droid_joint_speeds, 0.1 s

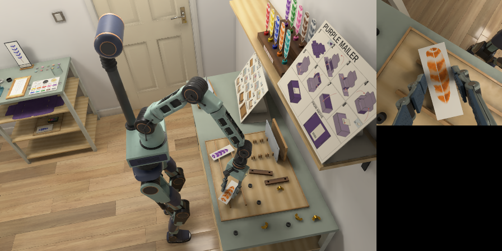R joints 22 44 -13 101 -12 46 -69, 372 -309 68, -31 -17 -94, -71 69 11, 50. Torso joints 426. Base. Camera 222 -1045 1399, 0 68 -73, 98 -14 -12

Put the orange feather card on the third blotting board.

[-0.51, -0.40, -0.11, 0.42, 0.23, 0.13, 0.95, 0.67, 0.000, 0.000, 0.000, 0.00]
